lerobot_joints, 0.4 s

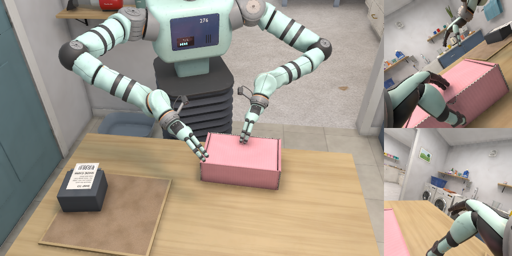R joints 84 61 -97 108 9 -38 144, 572 -99 172, 30 53 -79, 93 2 37, 81, tips 13 -11 103, 18 89 104, 3 90 105. L joints 44 58 -63 124 28 -49 86, 442 84 86, 17 -36 -92, -87 39 -31, 66, tips 12 0 104, 18 -79 105, 4 -79 105. Torso joints 280. Base. Camera 1314 -254 843, -78 14 -61, 21 98 -5
{"right_j1.pos": 84.1, "right_j2.pos": 61.2, "right_j3.pos": -96.5, "right_j4.pos": 108.1, "right_j5.pos": 9.4, "right_j6.pos": -38.0, "right_j7.pos": 143.5, "right_grip.pos": 100, "right_thumb_x.pos": 13.0, "right_thumb_y.pos": -10.8, "right_thumb_z.pos": 103.2, "right_index_x.pos": 17.9, "right_index_y.pos": 89.1, "right_index_z.pos": 103.9, "right_middle_x.pos": 3.5, "right_middle_y.pos": 89.7, "right_middle_z.pos": 105.2, "left_j1.pos": 44.3, "left_j2.pos": 57.9, "left_j3.pos": -63.3, "left_j4.pos": 123.6, "left_j5.pos": 27.9, "left_j6.pos": -48.7, "left_j7.pos": 85.6, "left_grip.pos": 82, "left_thumb_x.pos": 12.4, "left_thumb_y.pos": 0.1, "left_thumb_z.pos": 104.4, "left_index_x.pos": 17.8, "left_index_y.pos": -78.9, "left_index_z.pos": 105.4, "left_middle_x.pos": 3.9, "left_middle_y.pos": -78.8, "left_middle_z.pos": 105.1, "t1.pos": 280.0, "forward.pos": 0.0, "left.pos": 0.0, "turn_left.pos": 0.0}

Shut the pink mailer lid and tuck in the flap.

{"right_j1.pos": 81.2, "right_j2.pos": 65.8, "right_j3.pos": -95.4, "right_j4.pos": 112.1, "right_j5.pos": 6.7, "right_j6.pos": -38.6, "right_j7.pos": 143.6, "right_grip.pos": 100, "right_thumb_x.pos": 12.9, "right_thumb_y.pos": -9.3, "right_thumb_z.pos": 103.7, "right_index_x.pos": 17.9, "right_index_y.pos": 85.6, "right_index_z.pos": 104.9, "right_middle_x.pos": 3.5, "right_middle_y.pos": 88.3, "right_middle_z.pos": 105.3, "left_j1.pos": 48.0, "left_j2.pos": 61.2, "left_j3.pos": -63.5, "left_j4.pos": 124.9, "left_j5.pos": 32.6, "left_j6.pos": -47.6, "left_j7.pos": 83.4, "left_grip.pos": 78, "left_thumb_x.pos": 12.4, "left_thumb_y.pos": -1.4, "left_thumb_z.pos": 104.5, "left_index_x.pos": 17.7, "left_index_y.pos": -77.4, "left_index_z.pos": 105.4, "left_middle_x.pos": 3.3, "left_middle_y.pos": -74.5, "left_middle_z.pos": 105.1, "t1.pos": 279.9, "forward.pos": 0.0, "left.pos": -0.1, "turn_left.pos": 0.0}
